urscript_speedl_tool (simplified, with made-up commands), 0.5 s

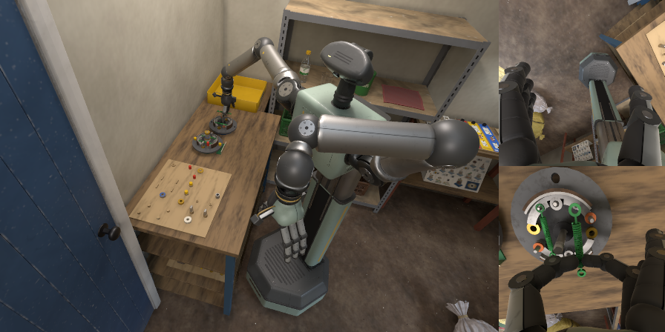R -65 1028 1534, 1 100 7, 24 -7 97, 3, tips 0 -13 128, 23 87 141, 0 7 130, -23 87 141. L 125 626 404, 0 100 0, -52 0 86, 126, tips 0 76 145, 23 -74 147, 0 -74 147, -23 -74 147. Base. Camera 1135, 6 70 71, 100 -8 0

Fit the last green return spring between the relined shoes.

right: speedl(in_tool([-0.001, -0.004, 0.062, 0.00, 0.00, 0.00]), a=5)
right: rq_move(255)
right: set_thumb([0.000, 0.000, 0.000])
right: set_index([0.000, 0.000, 0.000])
right: set_middle([0.000, 0.000, 0.000])
right: set_ring([0.000, 0.000, 0.000])
left: speedl(in_tool([0.000, 0.000, 0.000, 0.00, 0.00, 0.00]), a=5)
left: rq_move(0)
left: set_thumb([0.000, 0.000, 0.000])
left: set_index([0.000, 0.000, 0.000])
left: set_middle([0.000, 0.000, 0.000])
left: set_ring([0.000, 0.000, 0.000])
set_base([0.000, 0.000, 0.000])
